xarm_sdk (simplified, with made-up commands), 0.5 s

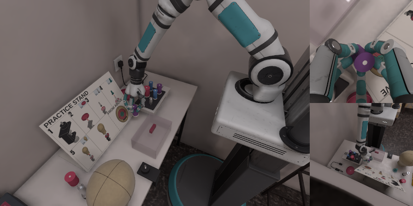R 556 99 127, -4 29 -96, 98 -15 -9, 30, tips 0 -22 146, 22 -7 146, 13 19 146, -14 19 147, -23 -8 147. Base. Camera 204 607 772, 30 -65 -70, -90 -44 3
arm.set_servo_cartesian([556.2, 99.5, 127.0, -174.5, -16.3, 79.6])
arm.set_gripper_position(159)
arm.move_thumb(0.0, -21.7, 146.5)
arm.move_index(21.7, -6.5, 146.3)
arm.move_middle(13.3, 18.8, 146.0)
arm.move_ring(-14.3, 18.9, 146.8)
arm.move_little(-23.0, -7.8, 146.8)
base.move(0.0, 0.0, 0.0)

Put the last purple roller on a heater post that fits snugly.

arm.set_servo_cartesian([562.4, 72.2, 138.2, -176.5, -13.8, 58.7])
arm.set_gripper_position(79)
arm.move_thumb(0.0, -11.0, 141.3)
arm.move_index(7.8, -1.9, 139.8)
arm.move_middle(5.2, 7.6, 139.2)
arm.move_ring(-3.8, 5.9, 139.1)
arm.move_little(-7.5, -3.5, 139.0)
base.move(-0.2, 0.0, 0.0)
